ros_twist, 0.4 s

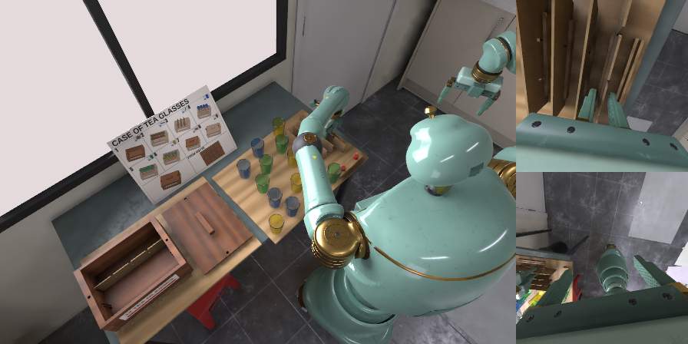R 341 -361 317, 1 0 -100, -74 -67 -1, 110. L 571 -43 60, 0 0 -100, 37 -93 0, 22. Base. Camera -91 465 1066, 50 -14 -85, -35 -94 -5

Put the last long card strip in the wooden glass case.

right_twist: {linear: {x: 0.000, y: 0.000, z: 0.000}, angular: {x: 0.00, y: 0.00, z: 0.00}}
right_gripper: {position: 0.110}
left_twist: {linear: {x: 0.000, y: 0.001, z: -0.005}, angular: {x: 0.00, y: 0.00, z: 0.00}}
left_gripper: {position: 0.022}
cmd_vel: {linear: {x: 0.000, y: 0.000}, angular: {z: 0.000}}
